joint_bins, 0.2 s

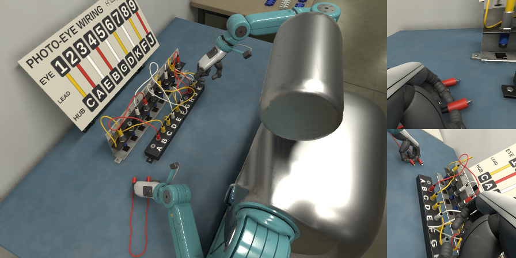R joints 121 90 -118 125 96 -51 -14, 388 -319 193, 1 0 -100, 70 72 1, 14, tips 18 27 107, 17 67 108, 6 44 74. L joints 11 21 -44 114 -15 -67 96, 443 74 -3, 29 -49 -82, -85 -52 0, 4, tips 18 -32 107, 19 -58 108, 6 -43 74. Torso joints 351. Base. Camera 101 389 909, 27 -54 -80, -90 -44 0

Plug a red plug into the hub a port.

128 128 128 128 128 128 128 37 128 128 128 128 128 128 128 128 128 128 128 128 128 128 128 128 0 129 117 123 130 139 122 128 128 125 128 128 128 128
